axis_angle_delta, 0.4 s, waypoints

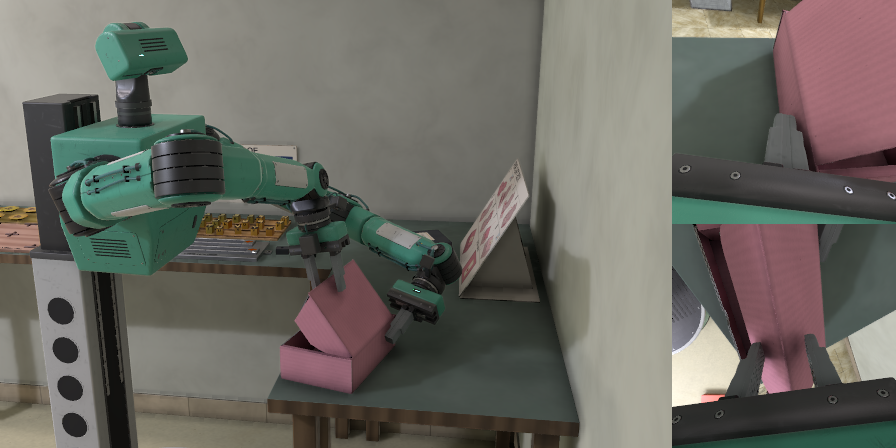R 508 -135 170, 22 -5 -97, 95 -20 23, 43. L 625 -76 46, -41 -76 -51, -91 41 12, 0. Base. Camera 843 -1487 714, -22 93 -29, 97 23 -1

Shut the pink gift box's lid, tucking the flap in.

right position: -1.6 0.4 -2.7; rotation: -0.18 -0.98 0.00 9.1; gripper: 4.2
left position: -0.1 -0.1 -0.1; rotation: 0.21 0.55 -0.81 0.2; gripper: 0.0
base: 0.0 0.0 0.0
